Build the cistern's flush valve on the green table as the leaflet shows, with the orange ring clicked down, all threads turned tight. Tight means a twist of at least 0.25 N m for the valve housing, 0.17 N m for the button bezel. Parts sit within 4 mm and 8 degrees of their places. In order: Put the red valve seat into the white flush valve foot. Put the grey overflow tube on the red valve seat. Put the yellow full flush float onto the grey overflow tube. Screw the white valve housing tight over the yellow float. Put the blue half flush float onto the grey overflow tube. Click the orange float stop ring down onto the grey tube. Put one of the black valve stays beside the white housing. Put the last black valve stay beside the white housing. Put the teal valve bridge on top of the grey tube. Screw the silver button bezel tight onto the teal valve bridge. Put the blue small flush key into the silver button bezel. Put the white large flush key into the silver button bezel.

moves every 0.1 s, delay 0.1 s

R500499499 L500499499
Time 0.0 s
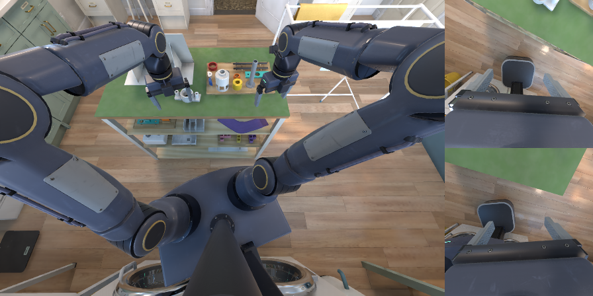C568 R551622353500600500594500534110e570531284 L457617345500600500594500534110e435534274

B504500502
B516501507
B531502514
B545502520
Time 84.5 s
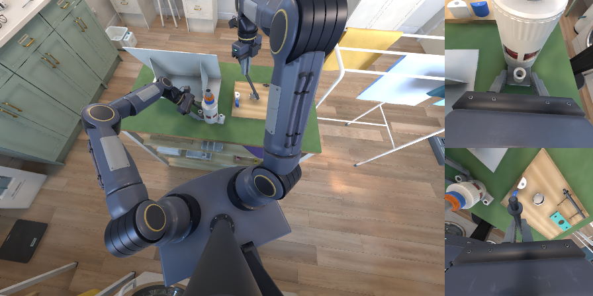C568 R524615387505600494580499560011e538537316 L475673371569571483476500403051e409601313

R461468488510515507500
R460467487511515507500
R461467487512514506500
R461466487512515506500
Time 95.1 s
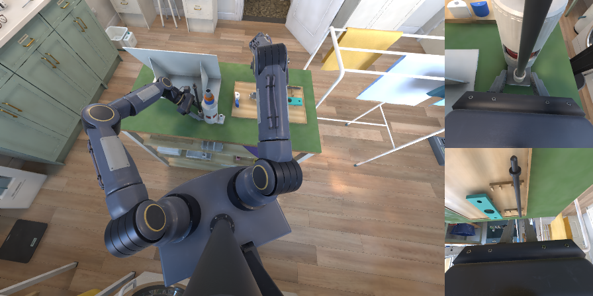C568 R585653419570571492511500599022e539581353 L475673371569571483476500403051e409601313

R501536500500501500500
R500534500
R500527499
R500516498
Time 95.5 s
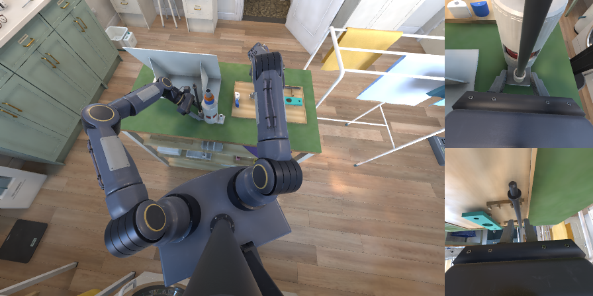C568 R586668420570571491512501599022e539591355 L475673371569571483476500403051e408601313

R499507498
hold
R500499499
hold
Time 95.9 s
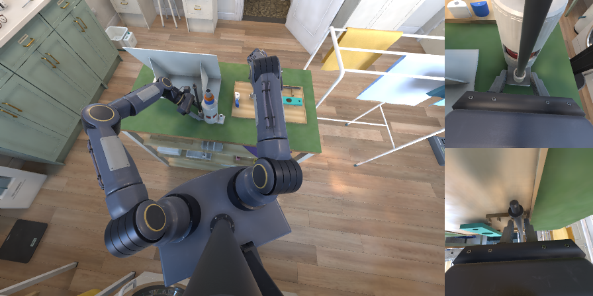C568 R586671420570571491512500599022e539592356 L475673371569571483476500403051e408601313

R500499499500500500479
hold
hold
hold
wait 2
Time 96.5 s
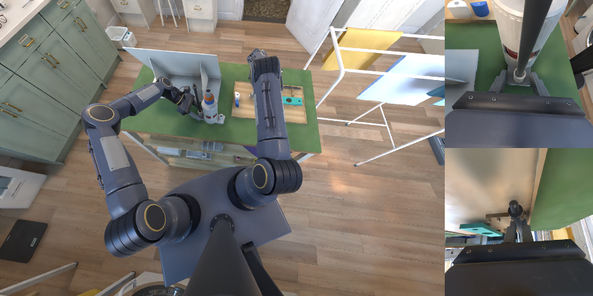C568 R586671420570571491512501599011e539592356 L475673371569571483476500403051e408601313

R500497499
R500489499501500501500
R499479498501500502500e498485496
R495468496501500506500
R489461493501500511500
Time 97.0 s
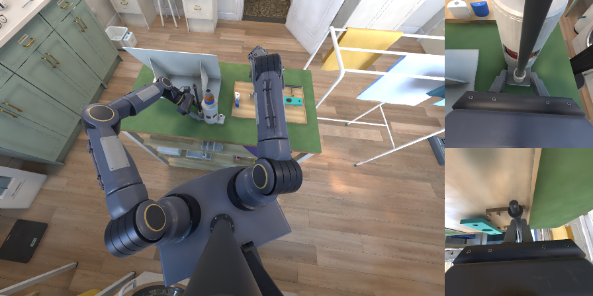C568 R585665419568572492512500599011e539584354 L475673371569571483476500403051e408601313

R481461488502501515500
R474465483502501517500
R468472478502501518500
R464480475502501519500
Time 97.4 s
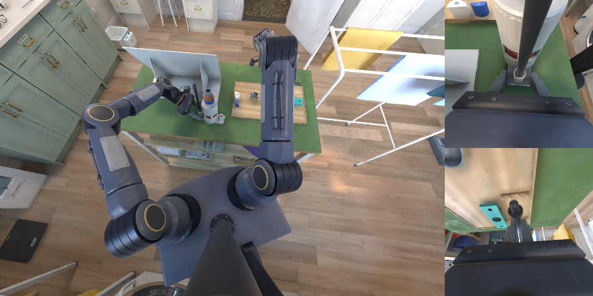C568 R577650414551586494513500599011e543565345 L475673371569571483476500403051e409601313

R461484474502501519500
R461486474502501519500
R460486474502501519500
R460486473502501519500
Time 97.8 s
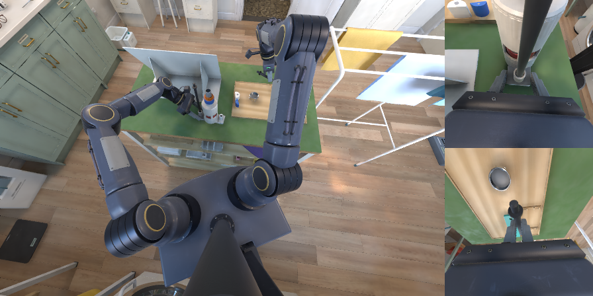C568 R561644404526596497514500599011e549551334 L475673371569571483476500403051e409601313

R460485473503501519500
R461485474503501519500
R461485474503501519500
R461485474502500519500
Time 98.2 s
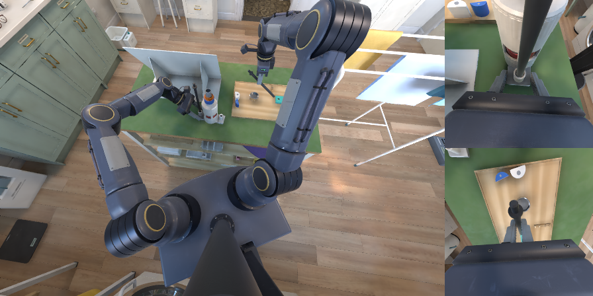C568 R544638393499600501515499599011e556542322 L475673371569571483476500403051e408601313

R461484474502500519500
R461484474503501519500
R461484474503501519500
R460483473503501519500
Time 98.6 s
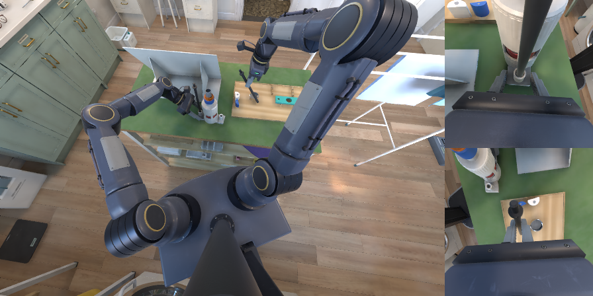C568 R528631383472596505516499599011e562537311 L475673371569571483476500403051e409601313

R461482474503501519500
R461482474503500519500
R463483475503500519500
R464485476503501518500
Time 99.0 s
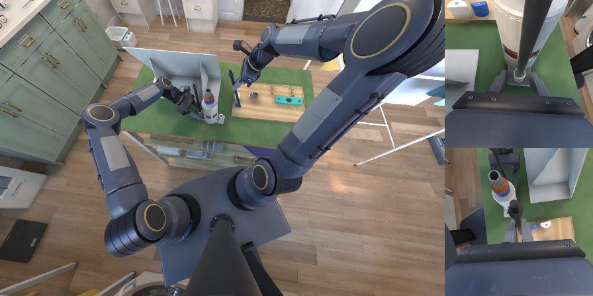C568 R511624372448585509517500599011e566534302 L475673371569571483476500403051e409601313

R472493480502501515500
R480502486502500512500
R489509493501500508500
R496510497501500504500
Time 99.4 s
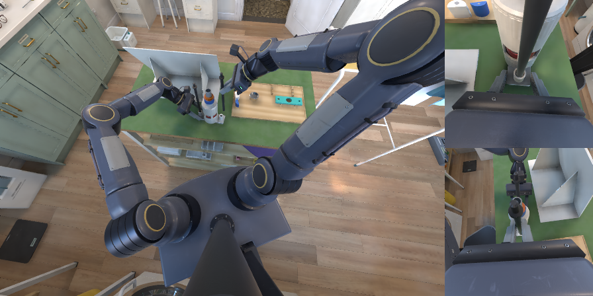C568 R500623365432572512518500598011e568534301 L475673371569571483477500403051e409601314

R500506498
hold
hold
hold
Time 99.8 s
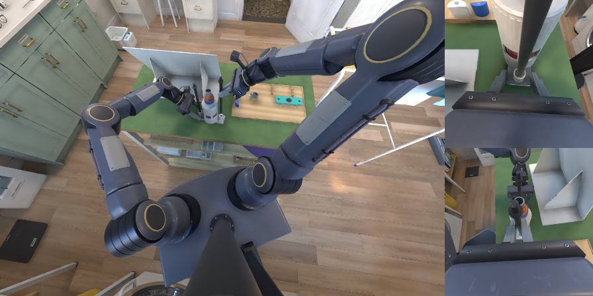C568 R500625365430571513518500598011e568534302 L475673371569571483476500403051e409601313

hold
R499509499
R499517499
R500518499
R501513499
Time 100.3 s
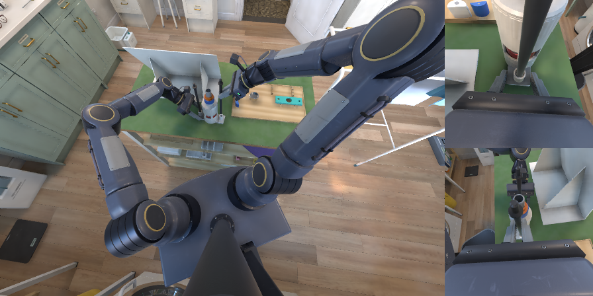C568 R500630365430571513518500598011e568536306 L475673371569571483476500403051e409601313

R500515498
R500517499
R500515499e497505513
R500511499
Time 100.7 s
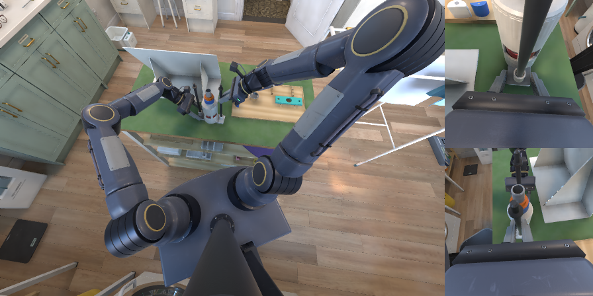C568 R500636365430571513517500598011e567538311 L475673371569571483476500403051e408601313

hold
R499501499
hold
hold
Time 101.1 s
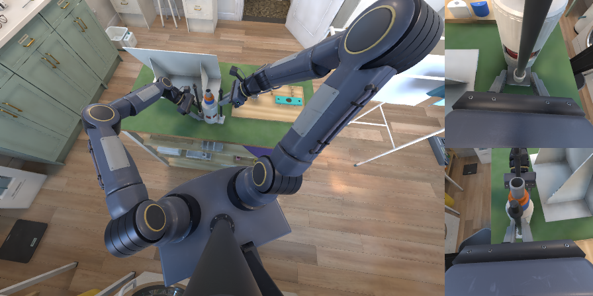C568 R500639365431571513518500598011e567539312 L475673371569571483476500403051e408601313

R500499499500500501511
hold
R500499499500500500500
hold
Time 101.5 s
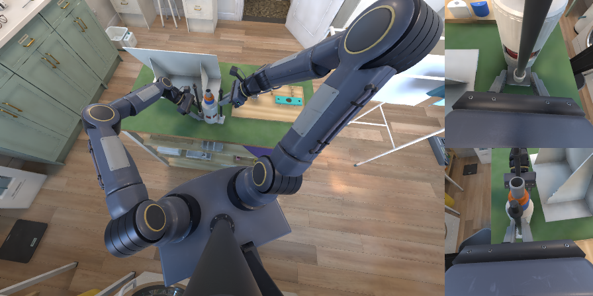C568 R500639365430571512518500598017e567539312 L475673371569571483476500403051e408601313

R501498499
R509489497
R519481496
R525479496500500499500
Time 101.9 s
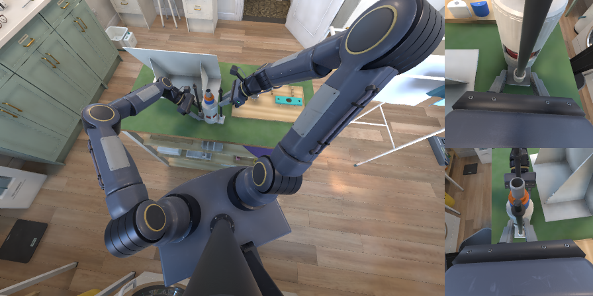C568 R503636364430571513518500598022e568537307 L475673371569571483476500403051e409601313

R530483499499500497540
R537494505499499493540
R546506512498499489540
R552514517498499487540
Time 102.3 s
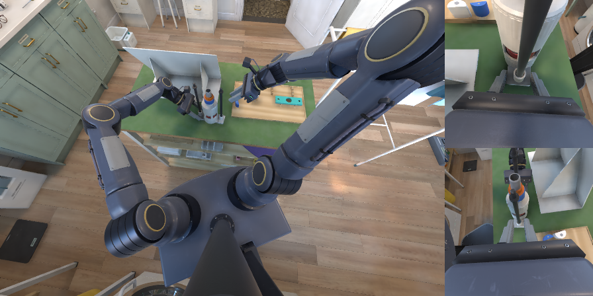C568 R517631366435576511517500599022e569535302 L475673371569571483476500403051e409601314

R553516518498499487540
R554516518498499486532
R554515518498499486500
R556515519498499486500
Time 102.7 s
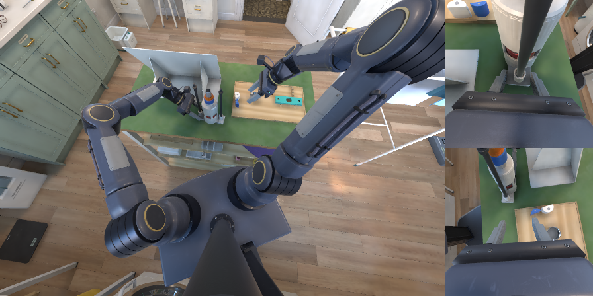C568 R539638373451587508516500599062e570538309 L475673371569571483477500403051e408601313

R554515518498499486500
R554515518498499486500
R553514518498499486500
R554514518498499486500
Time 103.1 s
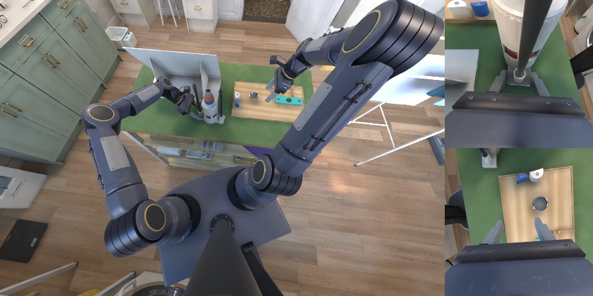C568 R563644382469595504514500599068e570543317 L475673371569571483476500403051e408601313

R554514518499499486500
R554514518499499486500
R551514517499499487500
R543517514499499488500e499521523
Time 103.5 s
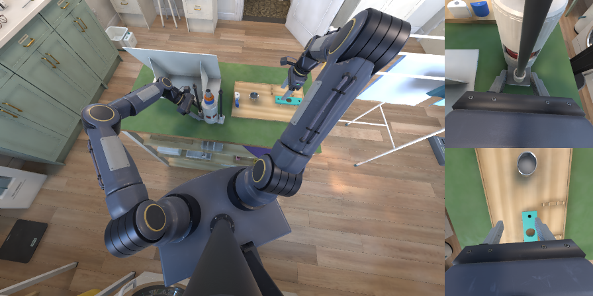C568 R585651390488599501512500599068e572551327 L475673371569571483476500403051e408601313

R530520510500499491500e497519520
R514517505500499494500e498513513
R505513501e499508508
R501506499
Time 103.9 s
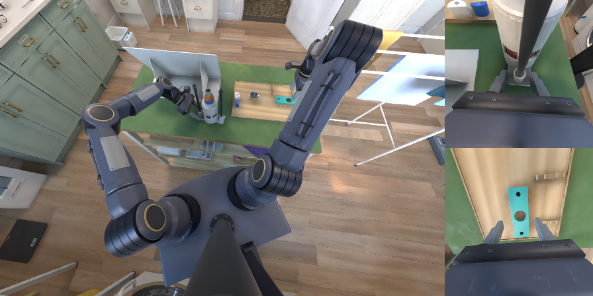C568 R596658393499600500511500599068e571557333 L475673371569571483476500403051e408601313

hold
hold
R499499499
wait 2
R499499499
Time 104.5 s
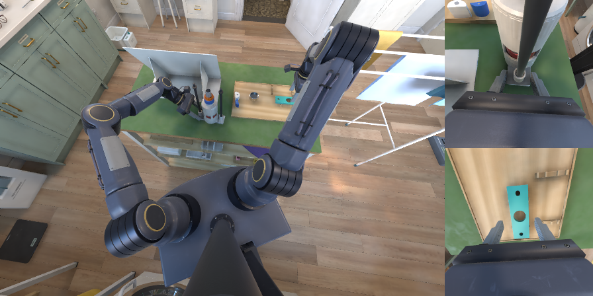C568 R597659393499600500511500599068e571557333 L475673371569571483476500403051e408601313

hold
R499499499
hold
R499499499
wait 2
R500509500
R500520501500501500500
R500524501
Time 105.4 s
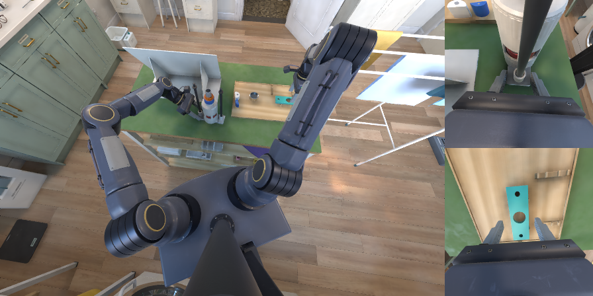C568 R597664394499600500511500599068e572560335 L475673371569571483476500403051e408601313

R500522500
R500516499
R500511499
hold
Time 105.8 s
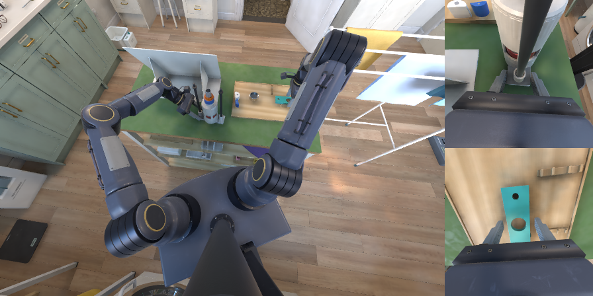C568 R597671394499600500512500599068e573564337 L475673371569571483476500403051e408601313

R499500499
hold
hold
R500499499500500499460
R500499499500500499460
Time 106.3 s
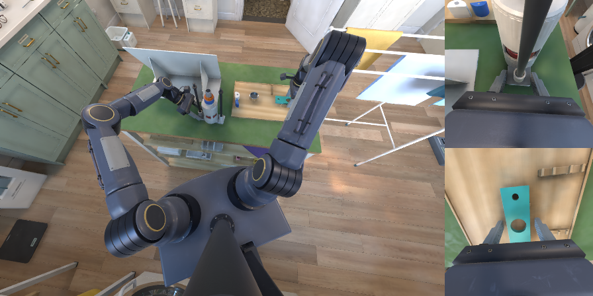C568 R597672394500600500512500599068e572564338 L475673371569571483476500403051e408601313

R499499499500500500460
R499499498500500500460
R500499499500500500460
R500499499500500500490
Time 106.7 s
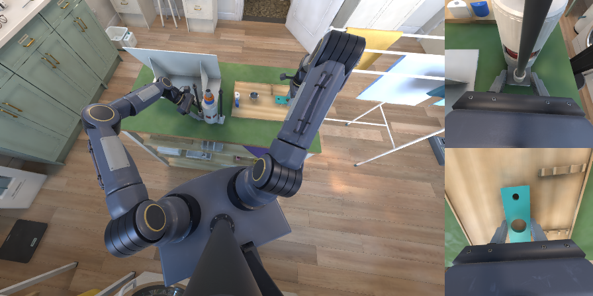C568 R597672394500600500512500599047e572564338 L475673371569571483476500403051e408601313

R500497499501500500490
R499484499501500500490
R498469499
R495455497
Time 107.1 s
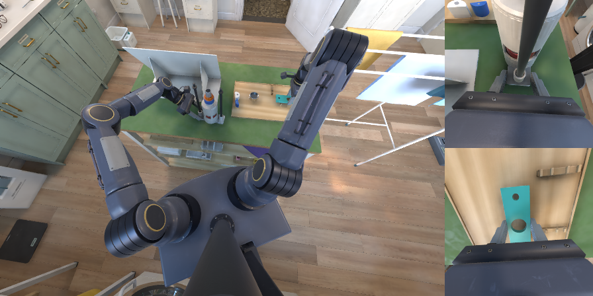C568 R597666394500600501512499599047e572560335 L475673371569571483476500403051e408601313

R491448496
R484447494499501500500
R476450491499502500500
R466458488
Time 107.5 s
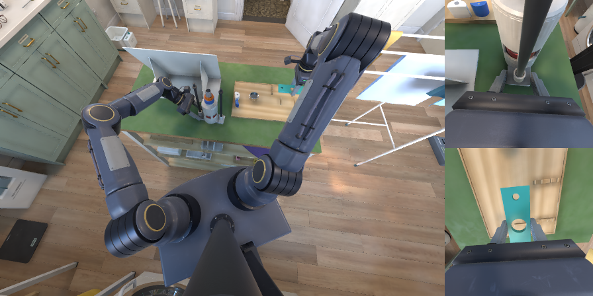C568 R590644392500600500513500599047e568549326 L475673371569571483476500403051e408601313

R460464485500501500500
R453470484500501500500
R451475483500502501500
R450478483
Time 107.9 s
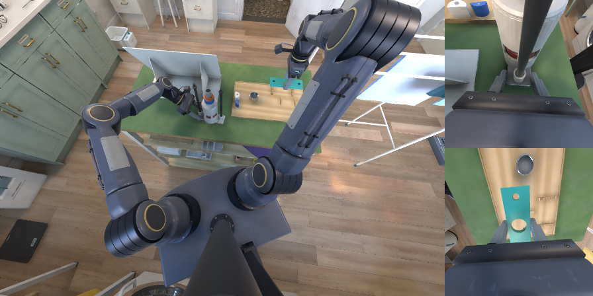C568 R572632386500600501515499599047e563539315 L475673371569571483476500403051e408601313

R450479482499501500500
R450480482499501500500
R449479482500502500500
R450479482
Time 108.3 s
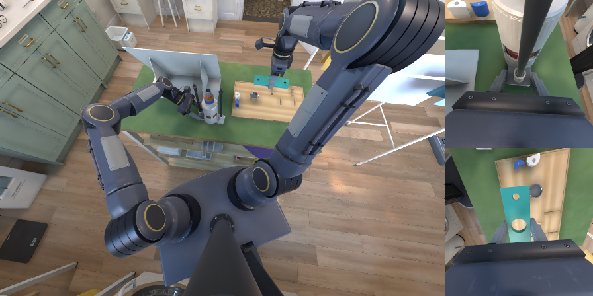C568 R551623379500600500517500598047e560534306 L475673371569571483476500403051e409601313

R450479483
R450479483500501500500
R450479483500502501500
R451480483
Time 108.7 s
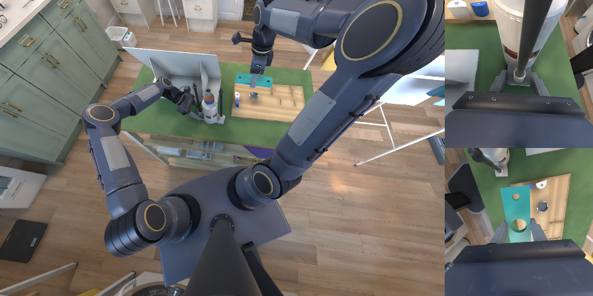C568 R530615372500600501519499598047e558532302 L475673371569571483476500403051e409601313

R450480482499501500500
R449479482499501500500e484497500
R450479482500501500500e482498501
R450479483500502500500
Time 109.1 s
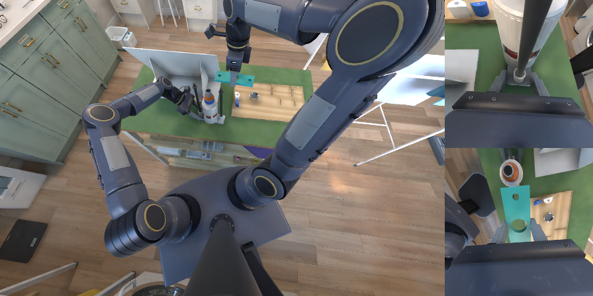C568 R509606365500600500521500598047e552531301 L475673371569571483476500403051e409601313

R451481483
R453484483500501501500
R457490484500501501500
R469504489
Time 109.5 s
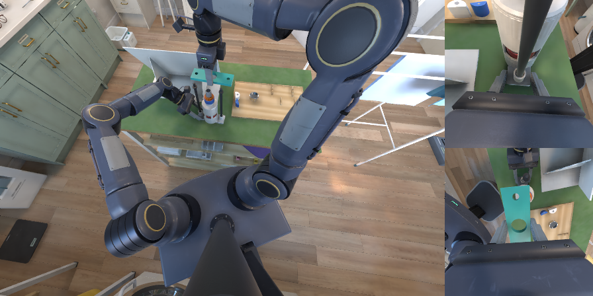C568 R489600358500600500523500597047e544531303 L475673371569571483476500403051e409601314

R481517493500501500500
R492520496
R498514498
R501507499
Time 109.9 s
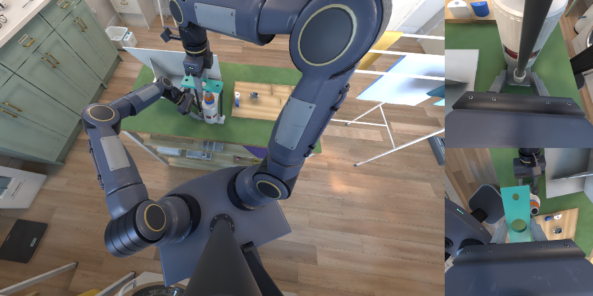C568 R484607356500600500524500597047e541531305 L475673371569571483477500403051e409601313

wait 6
R501500499
hold
hold
hold
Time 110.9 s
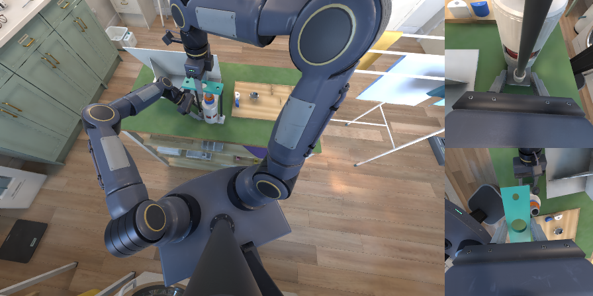C568 R484607357500600500524500597047e541531305 L475673371569571483477500403051e409601313

R503502509
R506505519
R507509524
R506511522
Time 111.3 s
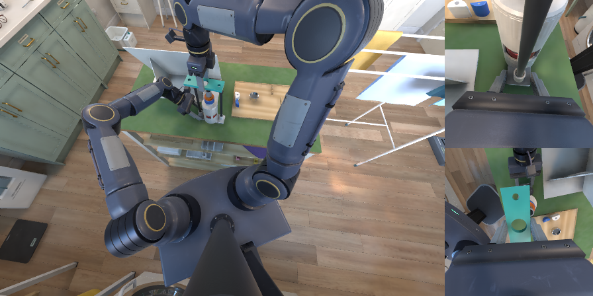C568 R486610363500600500524500597047e539533308 L475673371569571483477500403051e409601313

R505512516
R503512509
R501511503
R501509500
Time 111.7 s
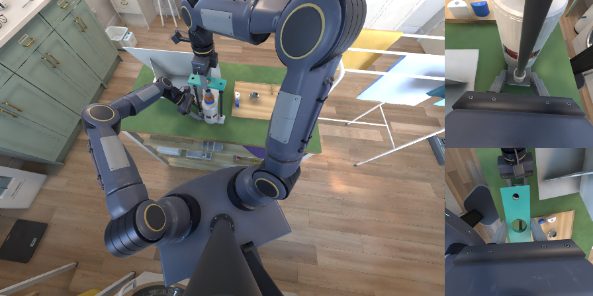C568 R487615368500600500524500597047e538535311 L475673371569571483477500403051e409601313

R501506500
hold
hold
hold
R499502499
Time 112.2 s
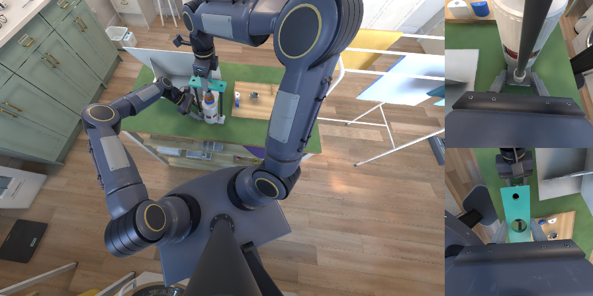C568 R488617368500600500524500597047e538535312 L475673371569571483477500403051e409601313

R499505499500501500500
R500509498
R500510499
R500509499
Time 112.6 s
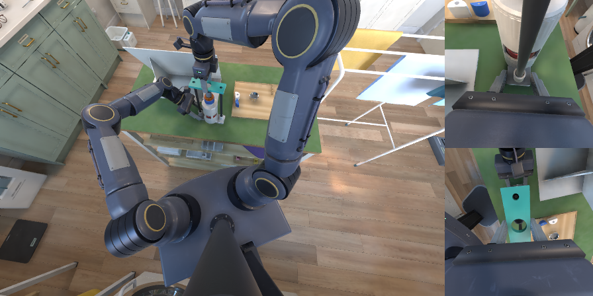C568 R487620368500600500525500597047e537535313 L475673371569571483477500403051e409601313

R500507499
hold
hold
hold
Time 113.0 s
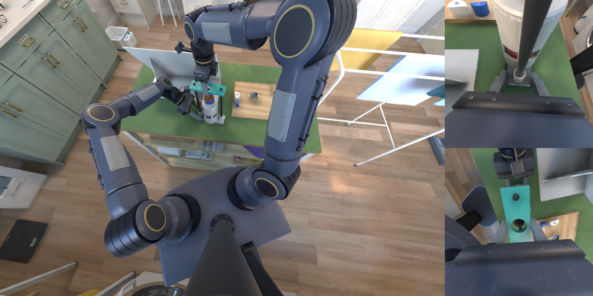C568 R487622368500600500525500597047e536536313 L475673371569571483477500403051e409601313

R500500499500500500514
hold
hold
hold
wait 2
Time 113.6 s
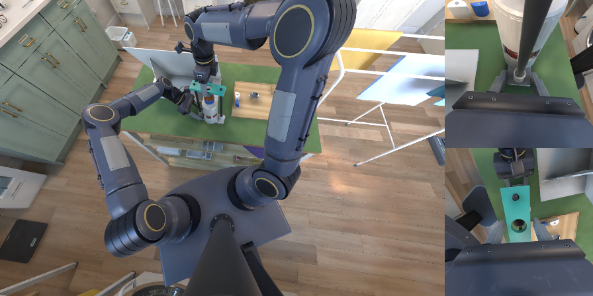C568 R487622368500600500525500597061e536536313 L475673371569571483477500403051e409601313

R500497499
R500488499
R501478499501499500511
R506471501501496500500
R513470505500493500500
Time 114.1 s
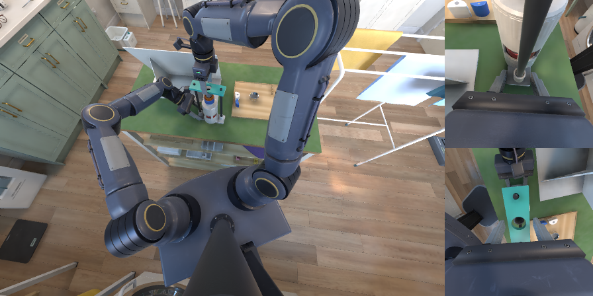C568 R487616368500600500524500597061e538535311 L475673371569571483477500403051e409601313

R526481512499489500500
R537496517500487500500
R546506521500486500500
R548510522500486500500
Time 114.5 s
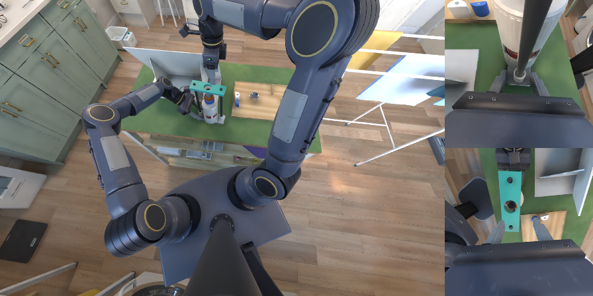C568 R499611374500600500507500600061e545535312 L475673371569571483477500403051e409601313

R549512522500485500500
R549513522500485500500
R551514523501485500500
R550515522501485500500
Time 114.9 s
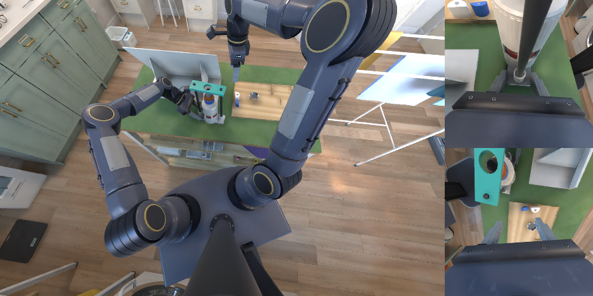C568 R520616384500600499486501599072e552537315 L475673371569571483477500403051e409601313

R547519521501485500500e508510514
R543525520500485500500
R539535518500485499500
R531541514501486499500
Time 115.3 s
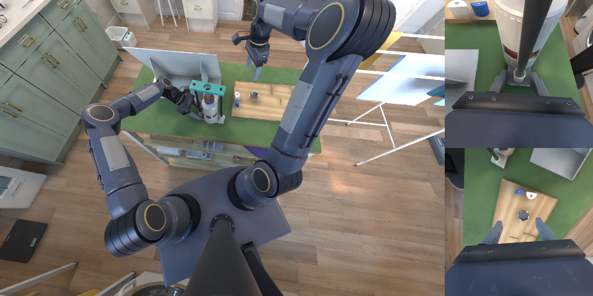C568 R540625393499600499464500593072e556542322 L475672371569571483477500403051e408601313

R522547510501487500500
R516551506500489500500
R508548502500492500500
R503541500501494500500
